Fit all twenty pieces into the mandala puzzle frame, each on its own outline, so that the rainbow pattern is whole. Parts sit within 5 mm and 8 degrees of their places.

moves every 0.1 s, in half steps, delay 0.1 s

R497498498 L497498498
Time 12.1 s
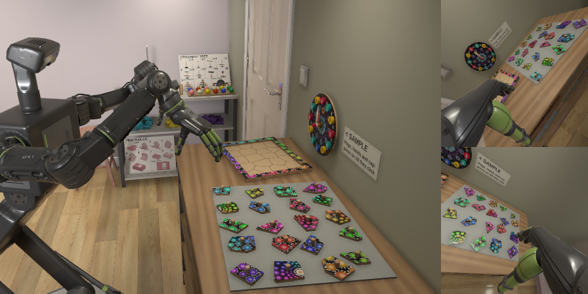C523 R483614498500600500598500483096t515488623i521606624m504606625r487607622l472604602e408604458 L453629601501600500402501517096t515512623i521394624m504394625r487393622l472396602e406617669

hold
Ri501500500r500489501l500498501
Ri502500500m501500500r500458494l502476507
Ri502500500m502500500r502437467l506446496
Rm502500500r503450448l507440468
Rl505462455
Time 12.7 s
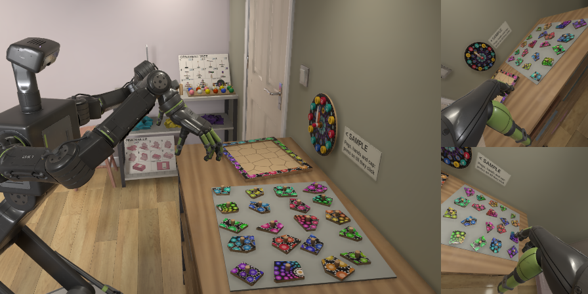C523 R483614498500600500598500483096t515488623i523605624m505606625r488549602l476562605e408604458 L453629601501600500402501517096t515512623i521394624m504394625r487393622l472396602e406617669

Rl501489465
Rl500500486
Rr500501495l500501494
B501500502
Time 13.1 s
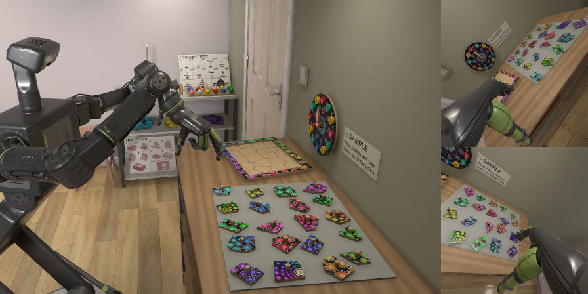C523 R483614498500600500598500483096t515488623i523606624m506606625r490539570l478538563e408604458 L453629601501600500402501517096t515512623i521394624m504394625r487393622l472396602e406617669

Rr500500498 B502498508
Rr500500499 B504496517
B507495526
B509494533
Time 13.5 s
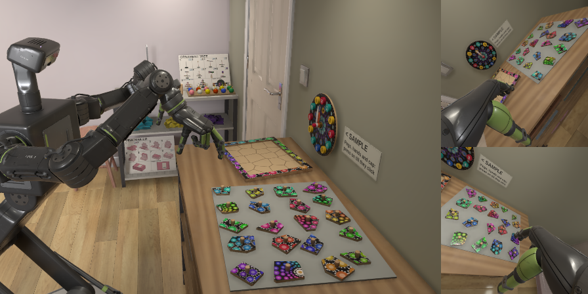C523 R485614502500600500599500486096t515488623i523606624m506606625r490540567l478539560e414604460 L452629603501600500401501514096t515512623i521394624m504394625r487393622l472396602e402617670

B511492541
B513491548
B515490555
B517488561
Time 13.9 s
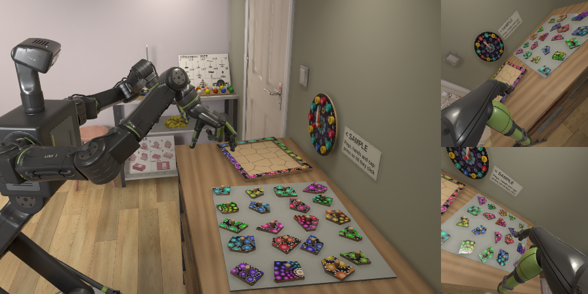C523 R495614517500600500600500499096t515488623i523606624m506606625r490540566l478539560e431604467 L450629613501600500400501501096t515512623i521394624m504394625r487393622l472396602e390617673

B519487567
B520487571
B521486575
B522485579
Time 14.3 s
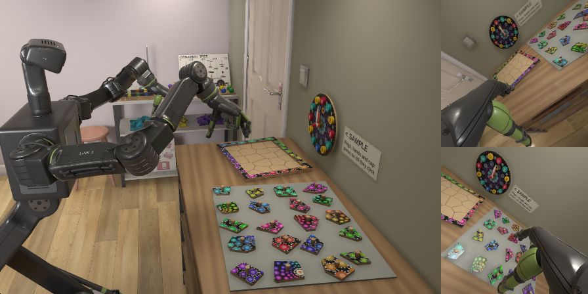C523 R505614538500600500599500516096t515488623i523606624m506606625r490540566l478539560e448604477 L443629625501600500401501484096t515512623i521394624m504394625r487393622l472396602e376617674

B522485581
B523486582
B523485583
B523485584
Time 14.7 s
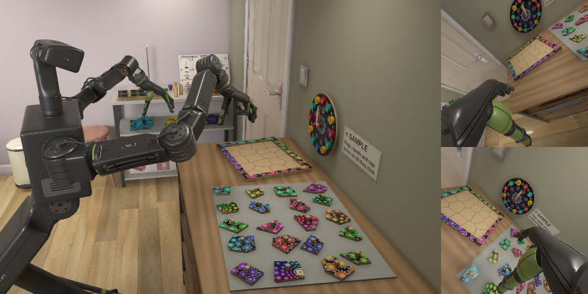C523 R512614571500600500592500540096t515488623i523606624m506606625r490540566l478539560e472604497 L431629640501600500408501460096t515512623i521394624m504394625r487393622l472396602e355617672

B523485583
B523485580
B522485577
B520486574
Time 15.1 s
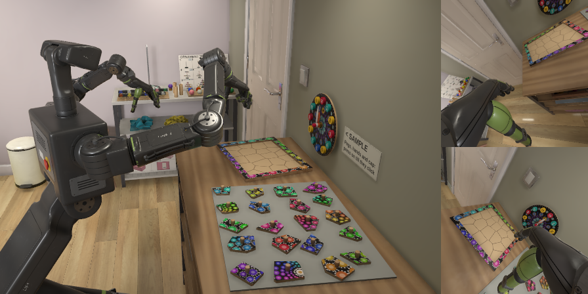C523 R511614605500600500579500561096t515488623i523606624m506606625r490540566l478539560e490604524 L416629653501600500421501439096t515512623i521394624m504394625r487393622l472396602e334617664

B519488570
B518488565
B516489559
B514490552
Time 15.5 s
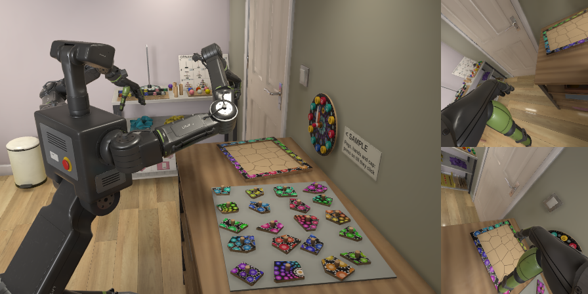C523 R504614633500600500565500576096t515488623i523606624m506606625r490540566l478539560e501604549 L400629660500600500435501424096t515512623i521394624m504394625r487393622l472396602e318617653

B513491546
B510493538
B508494530
B506496522
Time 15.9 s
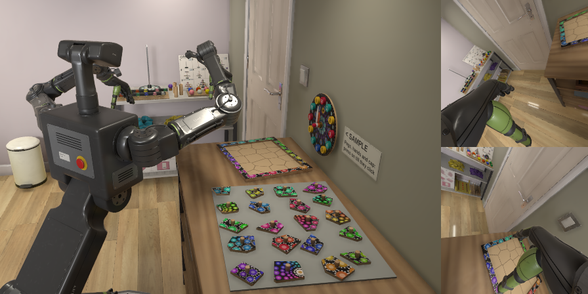C523 R496614651500600500553500585096t515488623i523606624m506606625r490540566l478539560e504604567 L390629663500600500447501415096t515512623i521394624m504394625r487393622l472396602e309617644

B504497514
hold
hold
hold
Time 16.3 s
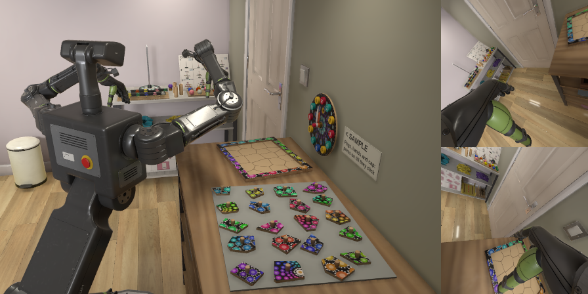C523 R492614657500600500549500587096t515488623i523606624m506606625r490540566l478539560e505604573 L386629663500600501451501413096t515512623i521394624m504394625r487393622l472396602e306617641

hold
hold
hold
hold
R501498496502502504500
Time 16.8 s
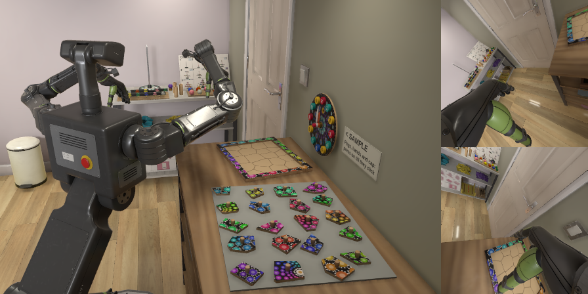C523 R492614656500600500549500587096t515488623i523606624m506606625r490540566l478539560e505604573 L386629663500600501451501413096t515512623i521394624m504394625r487393622l472396602e306617641

R499500494503504510500
R499502494505506513500e509500491
R499504494505508518500
R500504493505510523500e515500479
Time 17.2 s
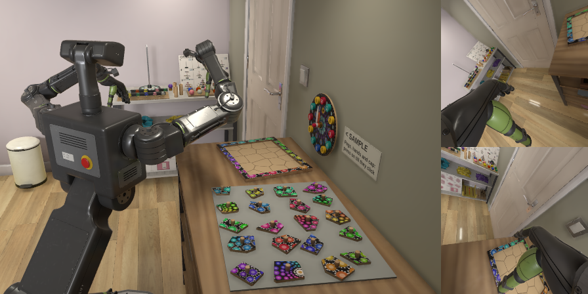C523 R492614656493600503552502585096t515488623i523606624m506606625r490540566l478539560e507605571 L386629663500600501451501413096t515512623i521394624m504394625r487393622l472396602e306617641

R499506492508512527500
R498504489509514533500e520504475
R495504487508516540500e522504472
R496500485508520545500e523504467
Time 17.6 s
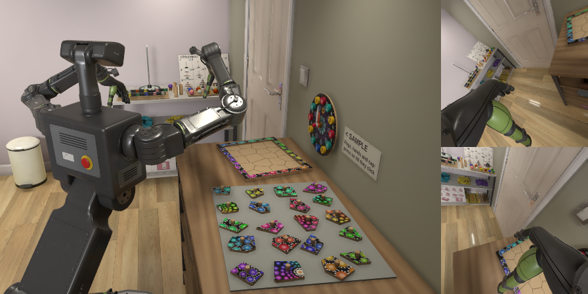C523 R490616655475596508558508581096t515488623i523606624m506606625r490540566l478539560e510605568 L386629663500600501451501413096t515512623i521394624m504394625r487393622l472396602e306617641

R496498485507524549500e523506465
R495494482505528555500e524508458
R498490479503530561500e526508452
R499488477503532566500e525510454
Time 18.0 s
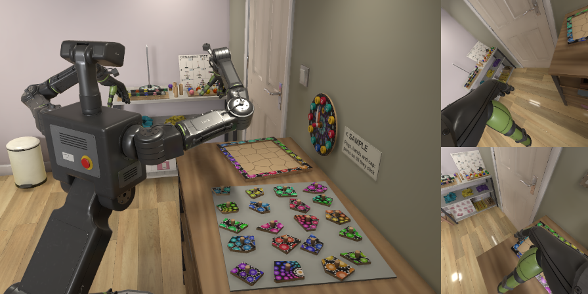C523 R488615653440577521565531569096t515488623i523606624m506606625r490540566l478539560e516607557 L386629663500600501451501413096t515512623i521394624m504394625r487393622l472396602e306617641

R501482474499536570500e524512448
R505476472496538578500e523510443
R512470469493540583500e522510437
R520466468489542588500e520512433
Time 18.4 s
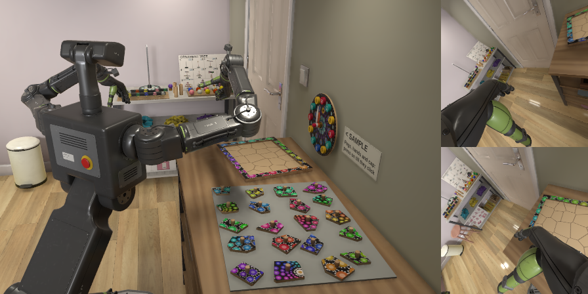C523 R488609648417538540555566552096t515488623i523606624m506606625r490540566l478539560e522609545 L386629663500600501451501413096t515512623i521394624m504394625r487393622l472396602e306617641

R528462464486544593500e518512429
R537462462481544599500e515514427
R548460460479544605500e511512429
R557462457478542611500e507514424
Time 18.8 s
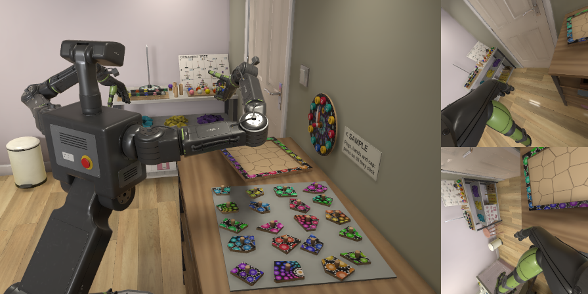C523 R493601643423492563517593532096t515488623i523606624m506606625r490540566l478539560e524611533 L386629663500600501451501413096t515512623i521394624m504394625r487393622l472396602e306617641

R566466451475540615500e504518422
R576470448473538618500e498512420
R584478444473536625500e493510419
R587486439475534629500
